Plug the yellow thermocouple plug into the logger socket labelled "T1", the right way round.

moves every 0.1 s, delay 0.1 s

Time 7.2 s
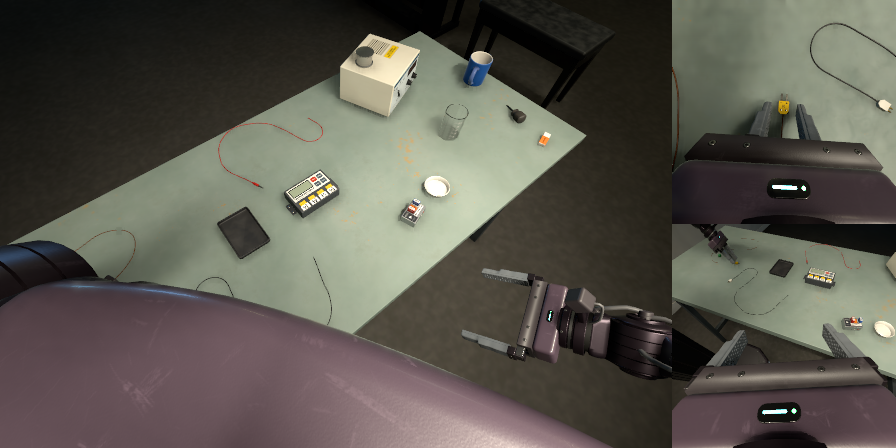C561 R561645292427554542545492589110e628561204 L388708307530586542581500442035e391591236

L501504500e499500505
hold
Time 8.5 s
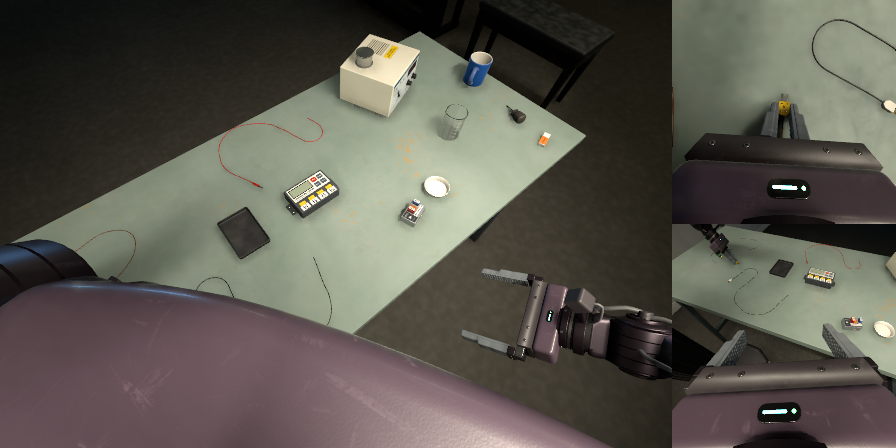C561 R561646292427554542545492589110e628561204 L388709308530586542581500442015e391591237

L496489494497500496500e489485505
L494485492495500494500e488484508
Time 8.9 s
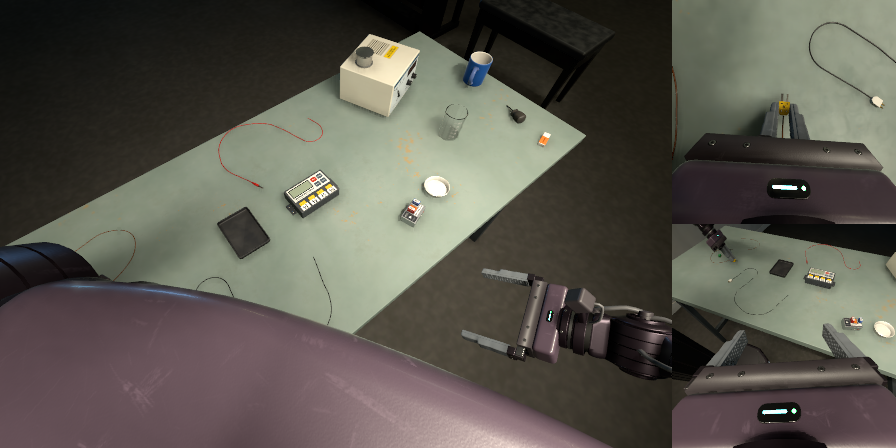C561 R561646293427554542545492589110e628561204 L385703304538585535581487443015e386584240

L487474486486499483500
L486471485483498481500
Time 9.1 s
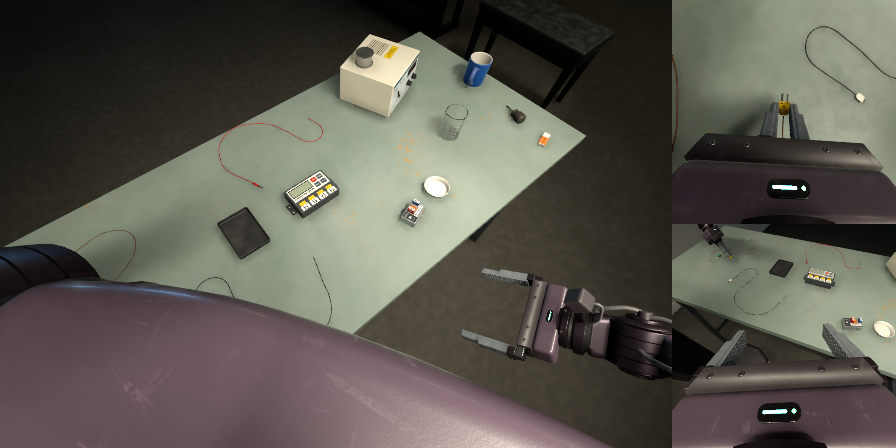C561 R561646293427554542545492589110e628561204 L382697301548583527579471446015e382580247

L488474488484498484500
L490479491487498488500
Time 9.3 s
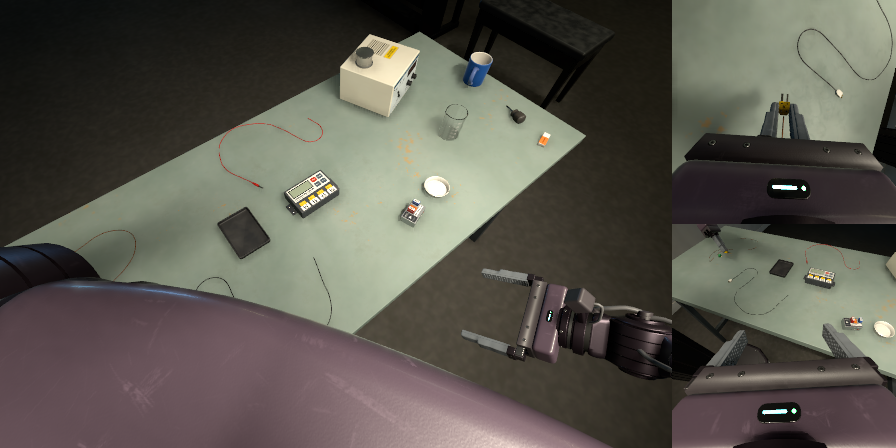C561 R561646293427554542545492589110e628561204 L380693299556580519576458451015e380578256

L491482492489498490500
L490482492489498490500
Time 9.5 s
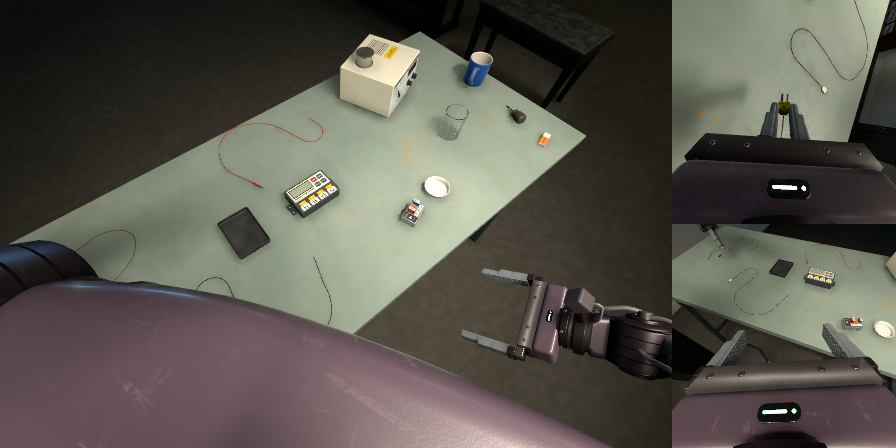C561 R561646292427554542545492589110e628561204 L377688296564576512572445458015e380577263

L488480491488498491500e502492533
L486477491487497492500e500488525
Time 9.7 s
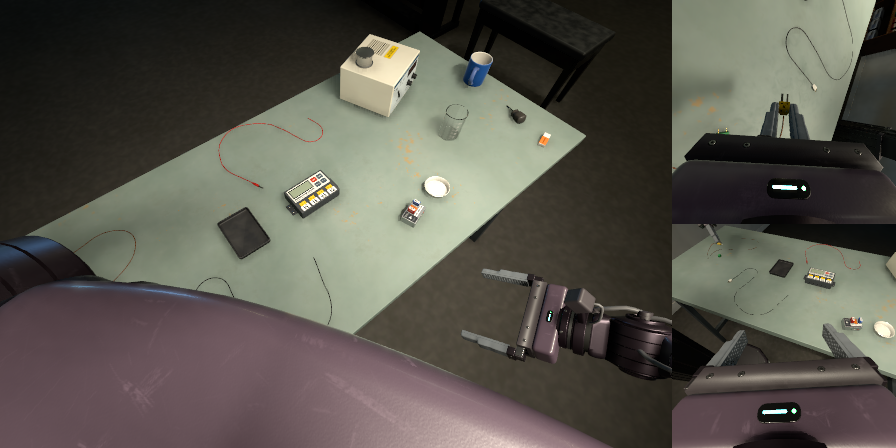C561 R561646292427554542545492589110e628561204 L374683295569572506569437465015e381575271

L487477489485497491500e500488519
L483472488482496491500e501491516
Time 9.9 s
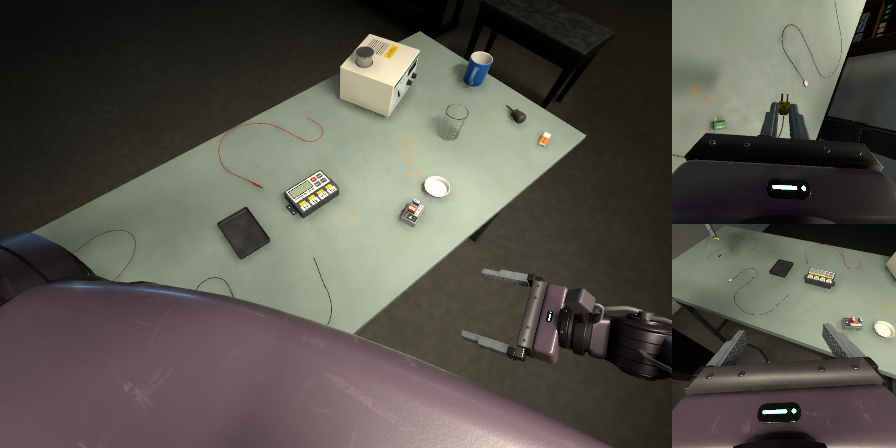C561 R561646292427554542545492589110e628561203 L372679294573569502566431471015e381573275

L478466485478494491500e502496511
L474462485475493494500
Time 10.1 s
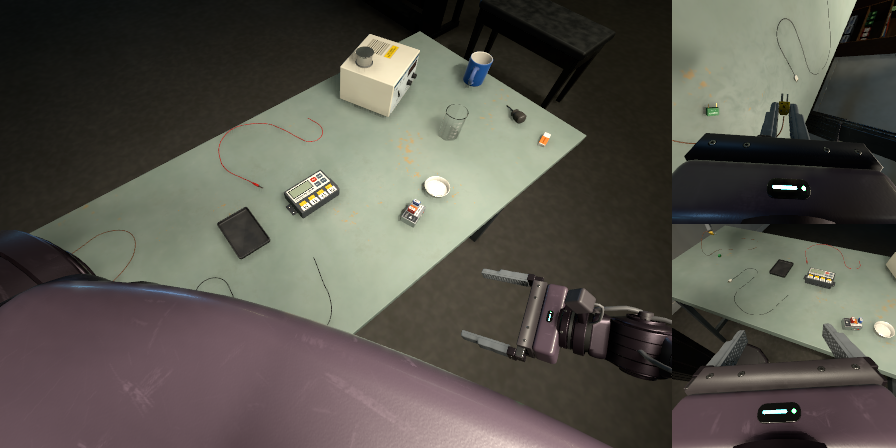C561 R561645292427554542545492589110e628561203 L367673292577563495562423484015e381572278

L473462487473493498500
L472465492473492503500
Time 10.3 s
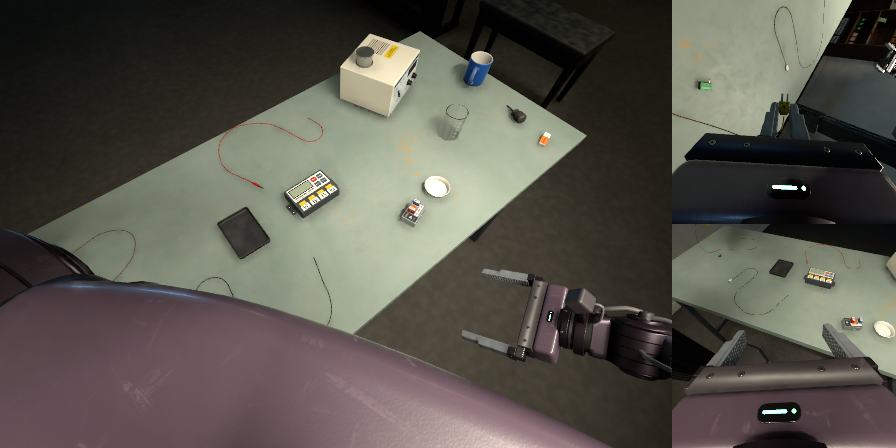C561 R561645292427554542545492589110e628560203 L360662289580558485559420509015e381571280

L471467496473491508500
L471470499474492511500
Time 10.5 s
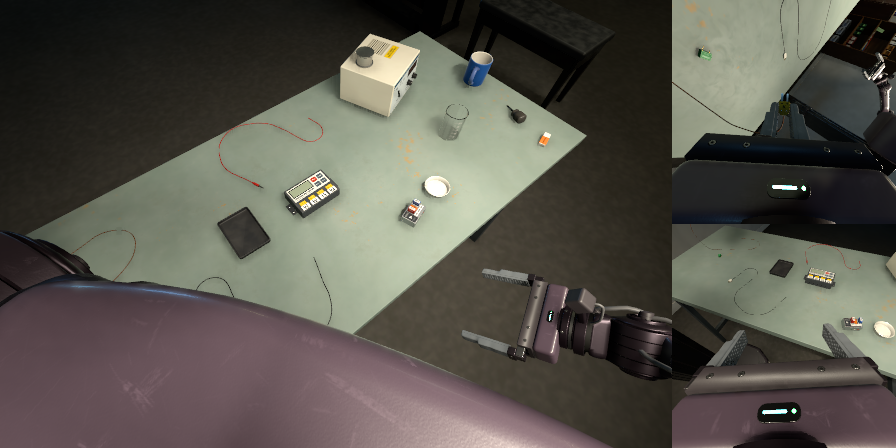C561 R561645292427554542545492589110e628561203 L355656288579558480561425524015e382571281

L474475502477492513500
L478481503481493514500
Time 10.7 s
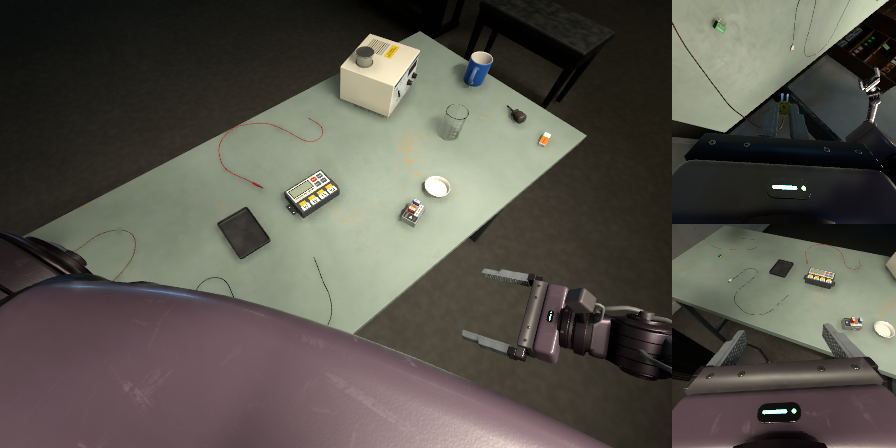C561 R561645292427554542545492589110e628560203 L347649289574562472567441545015e382572282

L482484503485495513500
L488490502490496510500
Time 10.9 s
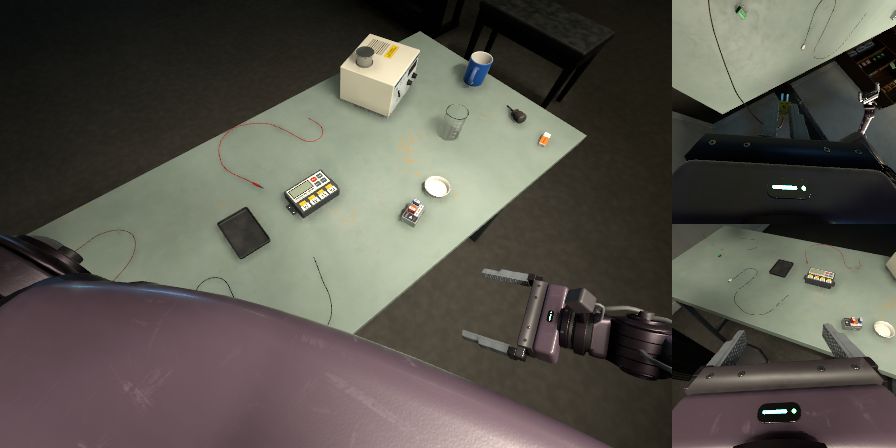C561 R561645292427554542545492589110e628560203 L342645290568565467570454554015e382570283

L493494501494497507500
L496497500497499504500
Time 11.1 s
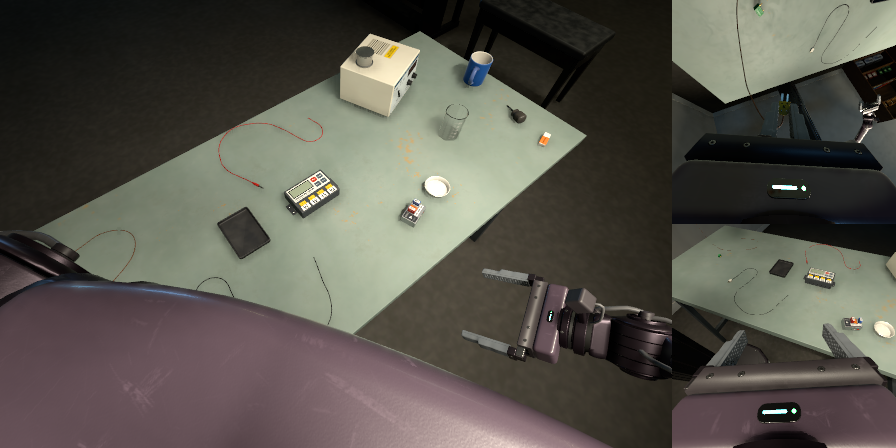C561 R561645292427554542545492589110e628560203 L340644290566567465571460558015e382568284

hold
hold
